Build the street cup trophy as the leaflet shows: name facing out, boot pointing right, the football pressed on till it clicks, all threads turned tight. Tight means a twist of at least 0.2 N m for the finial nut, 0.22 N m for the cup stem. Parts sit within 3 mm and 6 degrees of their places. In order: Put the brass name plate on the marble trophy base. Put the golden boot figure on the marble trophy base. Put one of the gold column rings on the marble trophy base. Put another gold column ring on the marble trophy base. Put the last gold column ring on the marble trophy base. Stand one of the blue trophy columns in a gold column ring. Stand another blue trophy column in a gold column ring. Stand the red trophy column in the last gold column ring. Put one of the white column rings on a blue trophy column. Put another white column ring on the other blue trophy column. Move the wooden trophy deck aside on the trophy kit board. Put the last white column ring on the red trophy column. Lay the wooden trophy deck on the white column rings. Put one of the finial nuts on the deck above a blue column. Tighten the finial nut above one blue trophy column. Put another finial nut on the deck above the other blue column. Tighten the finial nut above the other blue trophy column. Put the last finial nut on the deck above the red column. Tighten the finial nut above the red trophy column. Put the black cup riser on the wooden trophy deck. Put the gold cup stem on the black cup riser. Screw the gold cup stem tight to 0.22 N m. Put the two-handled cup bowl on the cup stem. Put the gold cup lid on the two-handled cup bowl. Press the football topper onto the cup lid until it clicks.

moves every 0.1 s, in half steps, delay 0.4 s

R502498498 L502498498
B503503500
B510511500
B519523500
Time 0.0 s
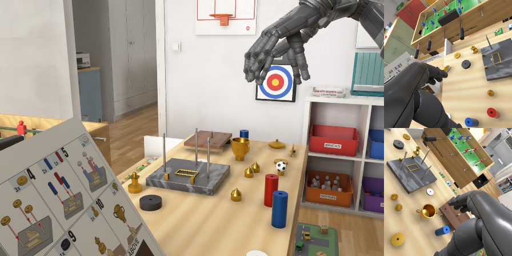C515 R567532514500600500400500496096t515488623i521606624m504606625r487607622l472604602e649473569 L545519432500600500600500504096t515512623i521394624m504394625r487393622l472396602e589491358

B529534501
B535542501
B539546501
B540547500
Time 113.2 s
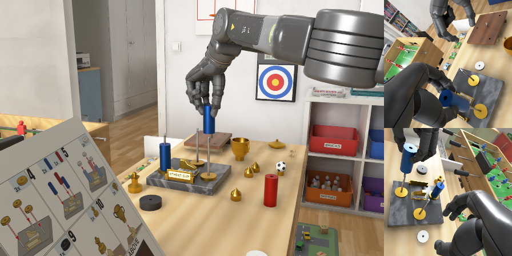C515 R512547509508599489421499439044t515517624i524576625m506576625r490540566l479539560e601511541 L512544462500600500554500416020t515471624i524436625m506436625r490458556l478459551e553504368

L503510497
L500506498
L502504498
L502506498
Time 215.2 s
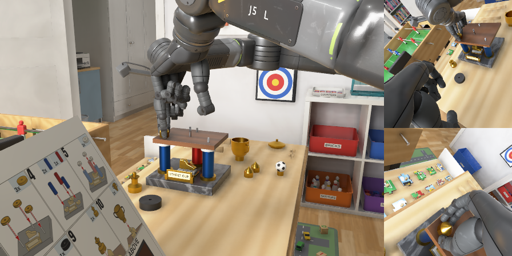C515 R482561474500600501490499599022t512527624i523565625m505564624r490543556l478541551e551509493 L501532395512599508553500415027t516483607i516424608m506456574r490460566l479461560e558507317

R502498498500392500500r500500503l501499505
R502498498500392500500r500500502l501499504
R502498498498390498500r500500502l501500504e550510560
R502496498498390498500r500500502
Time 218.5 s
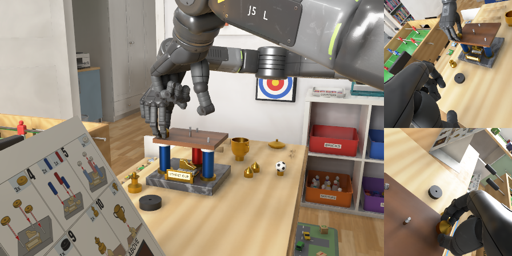C515 R482561474500600501447501415018t515530624i523564625m506562625r490540563l479539557e566518518 L501532396512599508553500415027t516483607i516424608m506456574r490460566l479461560e558507317

R501496496500596500500t504525491i498489496m500490495l500501498
R501496496500602502500r500501497l500501498
R501496496500608502500l500501498
R500496498500614500500
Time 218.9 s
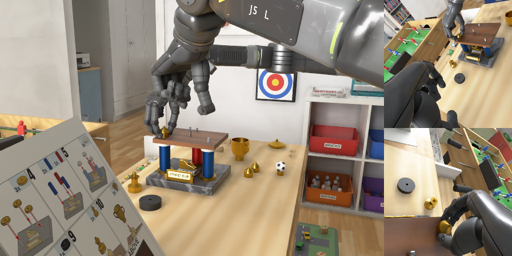C515 R482561474500600501407501463017t514530624i524562625m506561624r490540560l479540554e572514524 L501532395512599508553500415027t516483607i516424608m506456574r490460566l479461560e558507317

R498496498500616500500e441486432
R498496498502616500500m500491496r499501499l500501499
R498494498502618500500
R498496500502616498500e440500401
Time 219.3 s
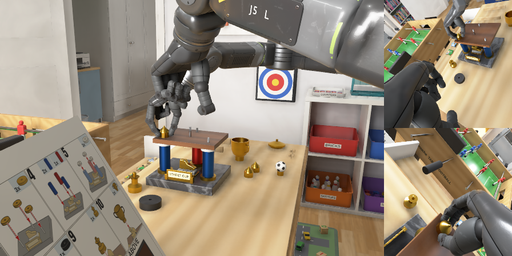C515 R483561474500600500405500531016t514530624i523562625m506561624r490541557l478541552e567512519 L501532395512599508553500415027t516483607i516424608m506456574r490460566l479461560e558507317

R500496500500618498500r500502499
R500496500502612498500e452494391
R500496498502578500500
R500494500502538500500t507526491i499491497m499490496
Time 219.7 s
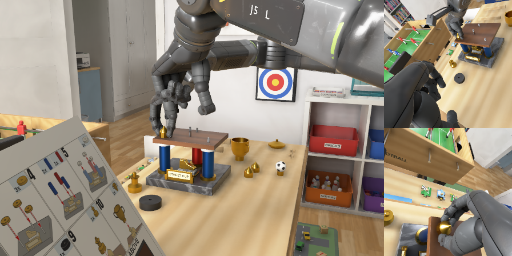C515 R483561474499600499445500583016t513530624i523562624m506561624r490541556l478542551e556511503 L501532395512599508553500415027t516483607i516424608m506456574r490460566l479461560e558507317

hold
hold
Rt508525491i499490497
R500496502500498498500t505514496i499494499m500494498
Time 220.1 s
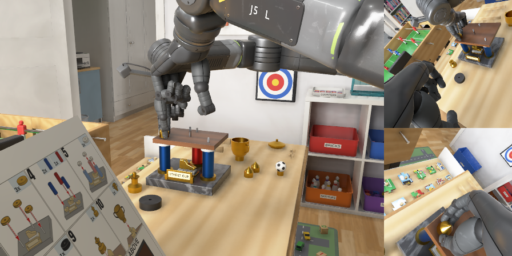C515 R483561474500600501503499600016t512530624i523562624m506562624r490543555l478542551e549511489 L501532395512599508553500415027t516483607i516424608m506456574r490460566l479461560e558507317

R500496502500496498500t500501500i500499500m500499500e502492498
R500496502500494500500t499499500i500501500m500501500e502484500
R502496502498494500500t500499500i500502500m500502500e502484502
R502496500498488498500t501499500i500503500m500502500e505488507
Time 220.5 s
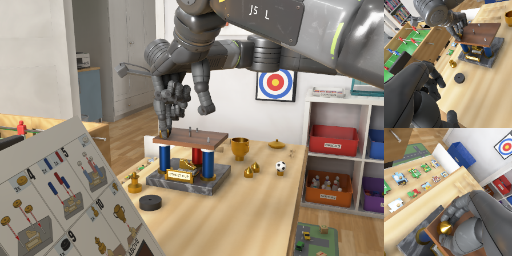C515 R483561474499600501505499600016t512530624i523562625m505562625r490543555l478542551e549511489 L501532395512599508553500415027t516483607i516424608m506456574r490460566l479461560e558507317

R504496499500476498500t501499500i500503500m500503500
R502498498500452500500t501497500m500503500
R502498500500424500500
R502498500498402500500t501498500i500501500m500502500r500499502l500499501
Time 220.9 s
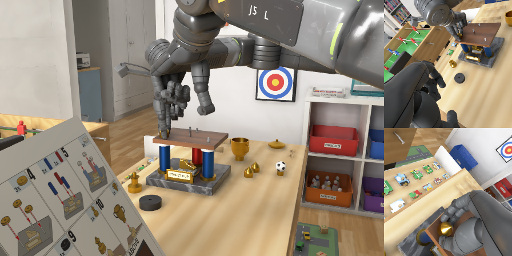C515 R482561474500600500499500600022t511527624i523564625m505564625r490543555l478542551e550508490 L501532395512599508553500415027t516483607i516424608m506456574r490460566l479461560e558507317

R504498501500392500500t502500500i500502500m501502500r500498506l501498505
R502498498500390500500r500498504l500499504
R502498498500390500500t502501500i500502500r500500505l501498506e555504576
R500498498500390500500m500501500r500499505
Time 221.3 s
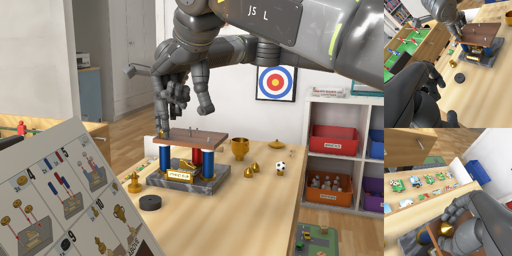C515 R482561474500600501464499593027t512524624i523566625m505566625r490543555l478542551e555506502 L501532395512599508553500415027t516483607i516424608m506456574r490460566l479461560e558507317

R502496498498390500500t501500500
R502498498498394500500r500499503l500500502
R502498498498400500500r500500502
R500498500500406500500
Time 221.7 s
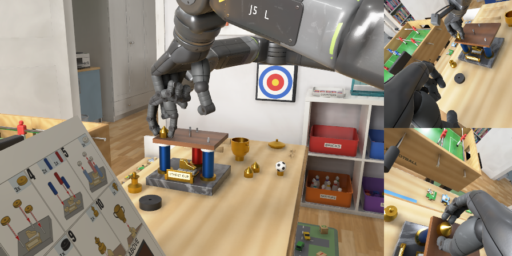C515 R482561474500600501407500536028t514525624i523568625m506568625r490541562l479539557e566507517 L501532395512599508553500415027t516483607i516424608m506456574r490460566l479461560e558507317

R500498498500408500500
R500496498500408500500
R502496498498404500500
R502498498500400500500
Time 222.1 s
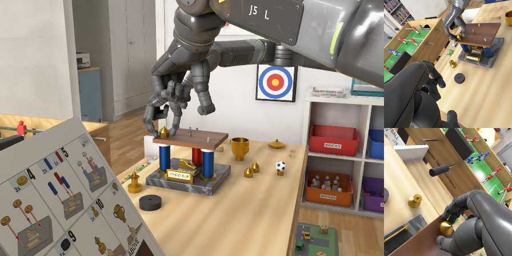C515 R482561474501600501405501470029t515525624i523569625m506569625r490540566l478539559e572511523 L501532395512599508553500415027t516483607i516424608m506456574r490460566l479461560e558507317

R503498497500396502500
R503498495500396502500
R505496497500412500500
R505496497500446500500
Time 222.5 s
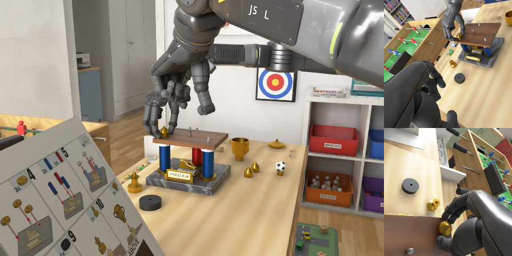C515 R482561474501600500434501424029t515525624i523569625m506569625r490540566l478539559e567517519 L501532395512599508553500415027t516483607i516424608m506456574r490460566l479461560e558507317

hold
hold
hold
hold
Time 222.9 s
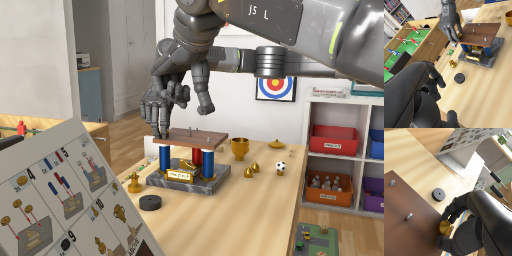C515 R482561474500600500494500400029t515525624i523569625m506569625r490540566l478539559e556518505 L501532395512599508553500415027t516483607i516424608m506456574r490460566l479461560e558507317

hold
R501496496500504500500t500505500i500497500m500496500
R500496498500506500500
R502496498500508500500t500505500i500497500m500496500
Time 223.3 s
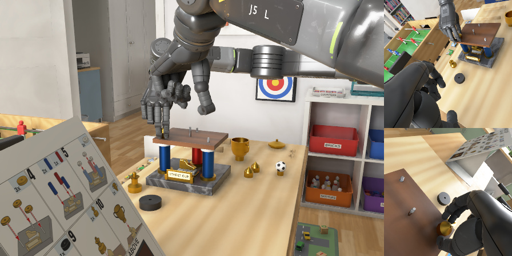C515 R482561474500600500495500400029t515525624i523569625m506569625r490540566l478539559e556518504 L501532395512599508553500415027t516483607i516424608m506456574r490460566l479461560e558507317

R504498499500508500500t500499500i500496500m500495500
R503496497500508500500
R503496497500516500500i500496500m500496500e509496516
R502498498502548500500t501506499i500499500m500499499
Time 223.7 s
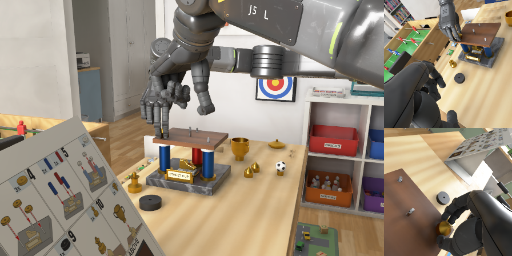C515 R482561474500600500493500400024t515527625i523566625m506566625r490540566l478539559e557518505 L501532395512599508553500415027t516483607i516424608m506456574r490460566l479461560e558507317

R502498500502582500500t502517496i499496499m500495498r500500498l501500498
R504498501500598502500t503526492i499491497m499491496r500500497
R502496498498598502500t503526491i498487496m499489495l501500497e551480556
R501496496498594502500t503517495i499490497m500492497r500500497
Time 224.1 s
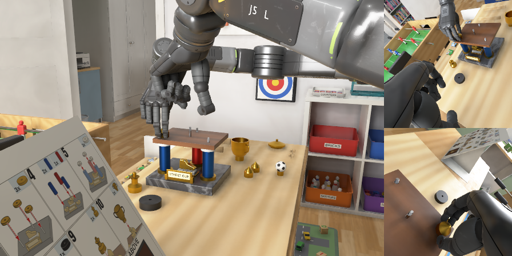C515 R482561474500600500484500401022t514525625i523562625m506561625r490540566l478539559e560518510 L501532395512599508553500415027t516483607i516424608m506456574r490460566l479461560e558507317

R501496496500594500500t504518494i498489496m500492496r500500497l501500497
R501496496500592500500t504521493i498488496m500491496
R501496496500594500500t505525491i497488495m500490495r500500497l500500498
R500496498500596500500l500500498e485494484
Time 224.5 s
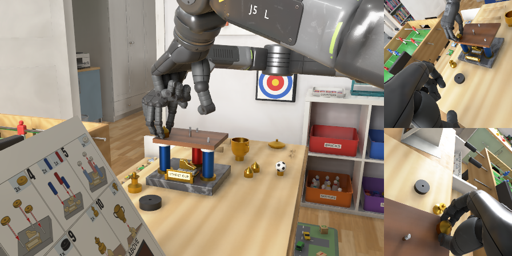C515 R482561474500600501429501430016t513530624i524563625m505560624r490540563l479539557e570515522 L501532396512599508553500415027t516483607i516424608m506456574r490460566l479461560e558508317

R500496498500600500500r500501497l500500498
R500496498500608500500l500501498
R501496496502614500500
R500496498502616500500t507525491r499501498e436492420
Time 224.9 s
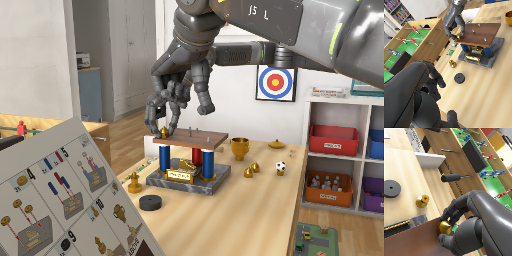C515 R482561474500600500400500492016t513530624i523562625m506560624r490540560l479539554e571511523 L501532395512599508553500415027t516483607i516424608m506456574r490460566l479461560e558507317

R500496498502616500500e436484410
R500494498500616500500t509525491l500501499
R500494498500616500500
R500494498500618498500r500502499e449506388
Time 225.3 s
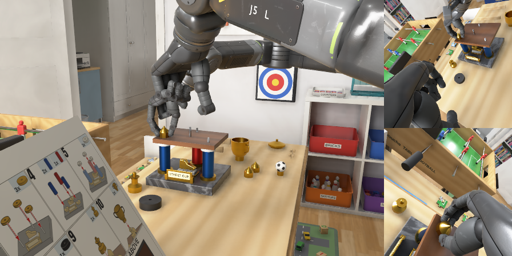C515 R482561474500600500415500552016t512530624i523562624m507560624r491541558l479540552e562510513 L501532395512599508553500415027t516483607i516424608m506456574r490460566l479461560e558507317

R500494498500590498500
R500494498502550500500
R500494498500516500500
Rt510525491m499489495l500501500
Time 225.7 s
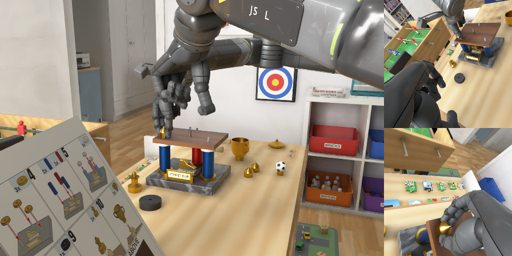C515 R483561474500600500474500597016t511530624i523561624m507560624r490542556l478541551e552510495 L501532395512599508553500415027t516483607i516424608m506456574r490460566l479461560e558507317

hold
Rt508518495i499492498m499492497
R500494500500498500500t502505499i500497499m500498499l500499500
R500494500500494500500t500499500i500501500m501501500
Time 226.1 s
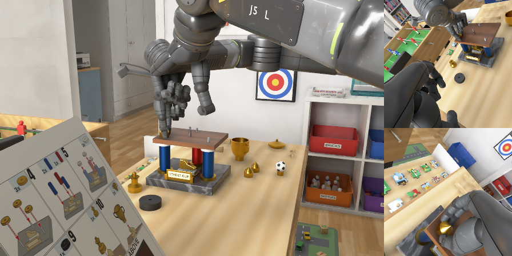C515 R483561474500600500505500600016t511530624i523562624m507561624r490543556l478541551e549510489 L501532395512599508553500415027t516483607i516424608m506456574r490460566l479461560e558507317

R500496500500492500500t500499500m501501500
R500496498498490498500t500499500i500502500m501502500e502492502
R502498498498480498500t501499500i500502500m500502500
R502498498498462498500t501497499i500504500m500504499
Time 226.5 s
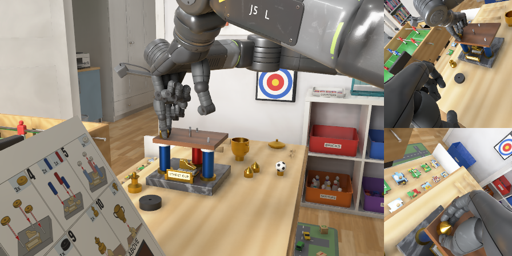C515 R482561474500600501503499600018t511528624i523563625m506561625r490543556l478541551e549510489 L501532395512599508553500415027t516483607i516424608m506456574r490460566l479461560e558507317

R502498498500432500500t501497499i500501500
R504496499500408500500t500498500e537488576
R504498501500392500500t501499500i500501500m500502500r500498504l501499504
R504498501498390498500t502500501m500502501r500499503l501499503
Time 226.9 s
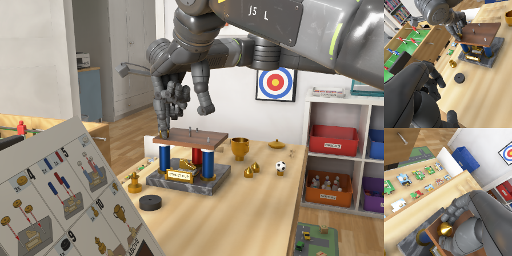C515 R482561474500600500489500599024t511526624i523565625m507565625r490543556l478541551e551509493 L501532395512599508553500415027t516483607i516424608m506456574r490460566l479461560e558508317

R502498498498390498500t503500501i500502501r500498507l501499506e553506577
R500498498498390500500i501502501r500499504
R500496498498390500500r500500504
R502498498498392500500t501501500r500500502l500500502e545514549
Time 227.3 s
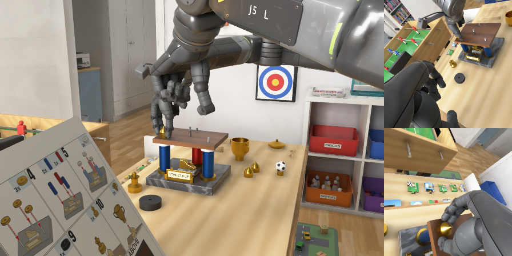C515 R482561474500600500430500571028t512524624i523567625m507568624r490542559l478540554e560507509 L501532395512599508553500415027t516483607i516424608m506456574r490460566l479461560e558507317

R502496498500398502500r500500502l500500502
R500496498498404502500
R500496498498408500500r500500502
R500498500498408500500r500499501
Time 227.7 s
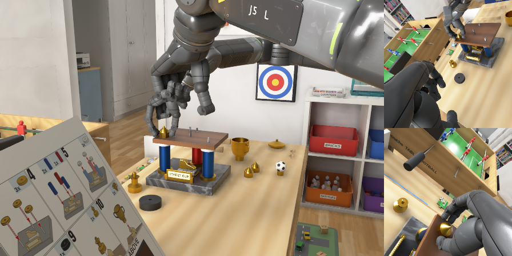C515 R482561474501600501401501515029t514524625i524569626m507569625r490541563l478540557e569509521 L501532395512599508553500415027t516483607i516424608m506456574r490460566l479461560e558507317

R500498498500406502500r500499501
R502498498500402502500
R503496497500398500500
R503496497500396500500
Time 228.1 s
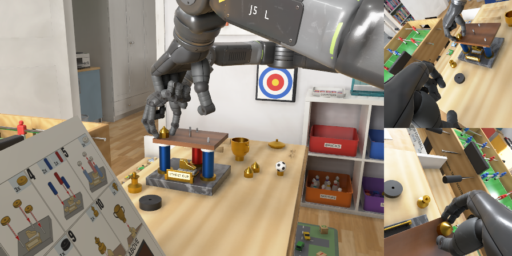C515 R482561474501600500412501452029t515525625i524569626m507569625r490541565l478540559e571513523 L501532395512599508553500415027t516483607i516424608m506456574r490460566l479461560e558507317

R503496495500404500500
R505498495500436500500
R505496497500472500500
hold
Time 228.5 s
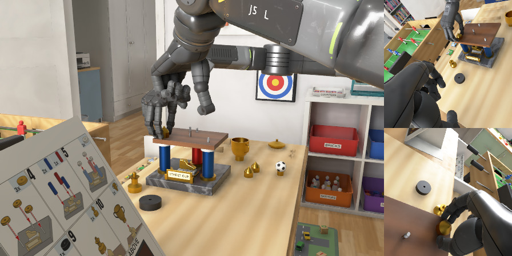C515 R482561474500600500467500406029t515525625i524569626m507569625r490540566l478540559e562518513 L501532395512599508553500415027t516483607i516424608m506456574r490460566l479461560e558507317

hold
hold
hold
hold
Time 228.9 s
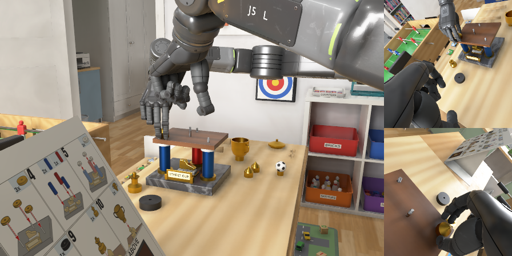C515 R482561474501600500495500400029t515525625i524569626m507569625r490540566l478540559e556518504 L501532395512599508553500415027t516483607i516424608m506456574r490460566l479461560e558507317

R502498500
R502498500
hold
hold
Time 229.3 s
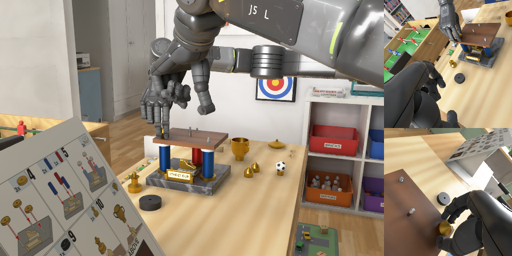C515 R482561474501600500495500400029t515525625i524569626m507569625r490540566l478540559e556518504 L501532395512599508553500415027t516483607i516424608m506456574r490460566l479461560e558507317

Rt500506500i500494500m499495500
R504498499500504502500
R504498499500506502500t500506500i500494500m500495500
R504498499500508502500t500500499i500496500m500495500
R503498497500508500500t501507498i499496499m500498499
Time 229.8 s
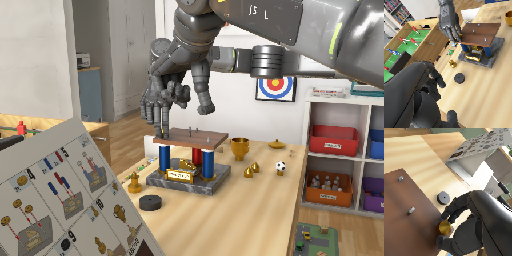C515 R482561474500600500495500400028t515525625i524569626m507569625r490540566l478540559e556518504 L501532395512599508553500415027t516483607i516424608m506456574r490460566l479461560e558507317

R503498497500516500500t502517495i498491497m500495497r500500498l501500498
R502498498502546500500t503527490i498488495m500492495r500500497
R502496498502582500500t504528490i498487495m500491496l501500497
R502496498500600500500t505525491i498488496m499492497r500500497e563490575
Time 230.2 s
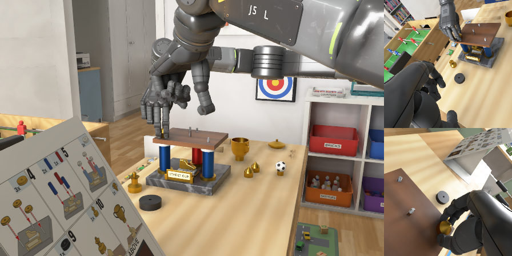C515 R482561474499600500491500400020t514528625i524563626m506562625r490540566l478540559e557518507 L501532395512599508553500415027t516483607i516424608m506456574r490460566l479461560e558507317

R502496498498602502500t505519494i498490497m499494498r500500497l501500498
R500496498498598502500l500500498
R501496496500596502500t505520494r500500497l500500498
R501496496500594500500l500500498
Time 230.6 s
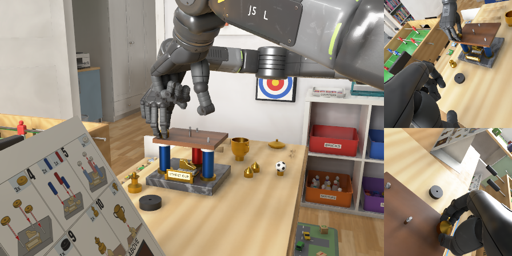C515 R482561474500600501456501410016t513531624i524562625m507561624r490540563l479540557e566518518 L501532395512599508553500415027t516483607i516424608m506456574r490460566l479461560e558507317

R501496496500596500500t505523492i497488496m500493497r500501497l500501498
R500496498500598500500t506527490i497486495m500491496l500501498
R500496498500604500500l500501498
R498496498500610500500r500501499
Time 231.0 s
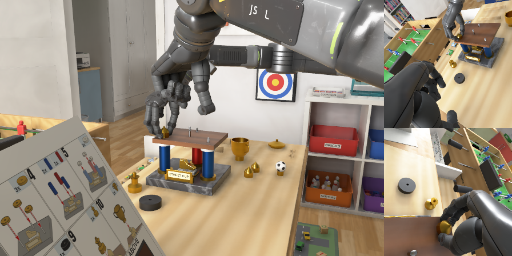C515 R482561474500600501410500455016t514530624i524562625m506561624r490540560l479540554e572514524 L501532395512599508553500415027t516483607i516424608m506456574r490460566l479461560e558507317

R498496498500616500500l500501499
R498496498502618500500e436490418
R500496500502616500500t507527490m499492497r499501499
R500496500502616500500
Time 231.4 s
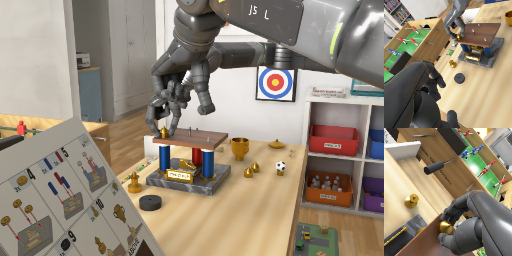C515 R483561474500600500404500528016t513530624i524562625m506561624r490541557l478541552e567512519 L501532395512599508553500415027t516483607i516424608m506456574r490460566l479461560e558507317

R500496500500618500500e445506398
R502496500500614498500e448496390
R502496500500582498500t509526490r500501499
R502496500500542498500
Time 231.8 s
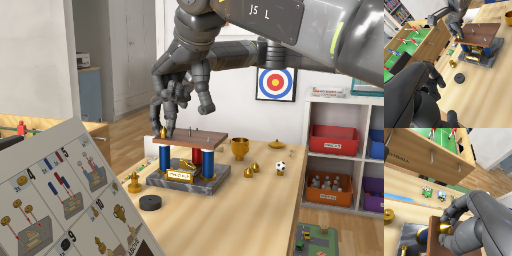C515 R482561474499600500442500582016t512530624i524561625m506561624r490542557l478542551e556511504 L501532395512599508553500415027t516483607i516424608m506456574r490460566l479461560e558507317

R502496500500512500500
hold
hold
R502496500500498498500t505515495i499492497m500496498
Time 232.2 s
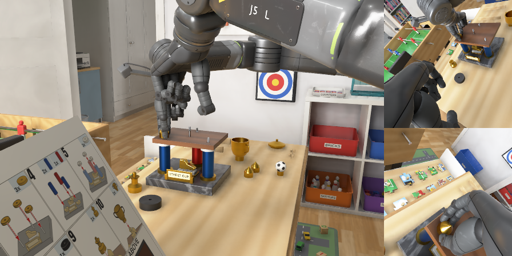C515 R482561474499600500503500600016t512531624i524562625m505561624r490543556l478542551e550511490 L501532395512599508553500415027t516483607i516424608m506456574r490460566l479461560e558507317

R500496502500494498500t501503500i500499500m500499500
R500496502498492498500t500499500i500501500m500501500e500492500
R502496500498492500500t500499500i500501500m500502500
R502498498498480500500t501499500i500502500m500502500
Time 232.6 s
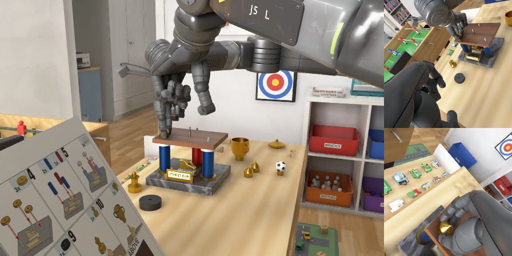C515 R483561474499600501504499600016t513530624i524562625m505561624r490543556l478542551e549511490 L501532395512599508553500415027t516483607i516424608m506456574r490460566l479461560e558507317

R504498499500464498500t501499500i500503500m500503500
R504498501500436498500t502496500i500505500m500506500r500498502l500499502
R502498500500410498500m501506501r500499504l501498503e539490576
R502498500500394500500t502497500m501503501r500497505l501498505
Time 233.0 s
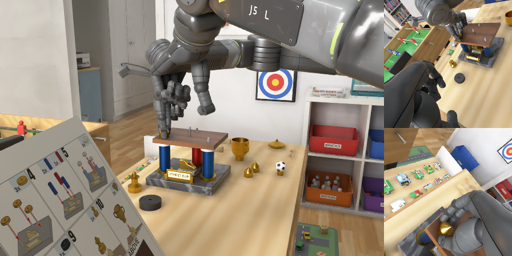C515 R482561474499600500498500600020t512528624i524563625m505563624r490543556l478542551e550510492 L501532395512599508553500415027t516483607i516424608m506456574r490460566l479461560e558507317

R502498500500390500500r500499506l500499503
R502498498500390500500t501500500r500500504e556502580
R502498498500390500500r500500504l500500502
R502498498500390500500t500501500r500500502
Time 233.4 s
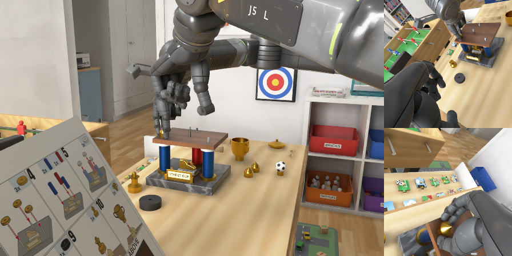C515 R482561474500600500453500588029t514524624i524568625m505569625r490541559l478540553e557508505 L501532395512599508553500415027t516483607i516424608m506456574r490460566l479461560e558507317

R502498498498392500500r500500502
R502498498498396500500l501500502
R500498498498404500500r500500501e518516518
R500498498500408500500
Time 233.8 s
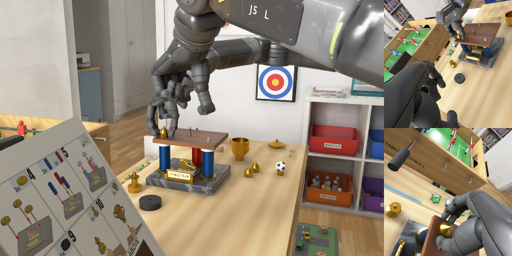C515 R482561474500600501406500534029t515524624i524569626m506569625r490540564l478540556e567510519 L501532395512599508553500415027t516483607i516424608m506456574r490460566l479461560e558507317

R500498498500408500500l500500501
R500496498500406500500
R502496498500402500500
R503498497500396500500
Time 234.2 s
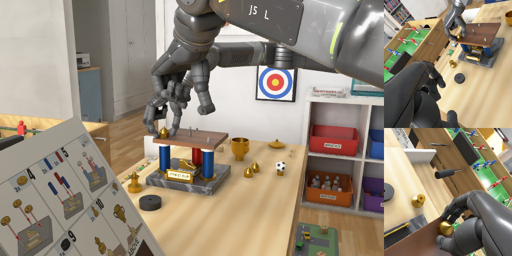C515 R482561474500600500405500467028t515525624i524569625m506569625r490540566l479539559e572513524 L501532395512599508553500415027t516483607i516424608m506456574r490460566l479461560e558507317

R503498497500396500500
R503498497500402502500
R505496497500432502500
R505496497500468500500
